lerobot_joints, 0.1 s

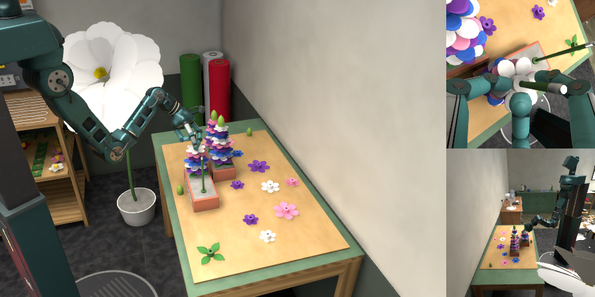R joints -3 17 107 -28 -86 157, 500 -120 948, -9 -60 -79, -99 -2 13, 32, tips 0 -21 144, 26 15 154, 19 -11 99. Torso joints 702. Base. Camera -308 -1026 1731, 61 57 -55, 67 -74 -1
{"j1.pos": -2.6, "j2.pos": 17.4, "j3.pos": 107.1, "j4.pos": -28.1, "j5.pos": -86.5, "j6.pos": 157.3, "grip.pos": 22, "thumb_x.pos": 0.0, "thumb_y.pos": -21.5, "thumb_z.pos": 143.9, "index_x.pos": 26.4, "index_y.pos": 15.2, "index_z.pos": 154.3, "middle_x.pos": 18.5, "middle_y.pos": -10.7, "middle_z.pos": 99.1, "t1.pos": 702.4, "forward.pos": 0.0, "left.pos": 0.0, "turn_left.pos": 0.0}

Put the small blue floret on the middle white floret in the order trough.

{"j1.pos": -4.8, "j2.pos": 17.6, "j3.pos": 110.5, "j4.pos": -28.7, "j5.pos": -90.1, "j6.pos": 156.4, "grip.pos": 21, "thumb_x.pos": 0.0, "thumb_y.pos": -21.2, "thumb_z.pos": 143.7, "index_x.pos": 25.8, "index_y.pos": 14.9, "index_z.pos": 153.8, "middle_x.pos": 18.6, "middle_y.pos": -10.3, "middle_z.pos": 99.1, "t1.pos": 702.4, "forward.pos": 0.0, "left.pos": 0.0, "turn_left.pos": 0.0}
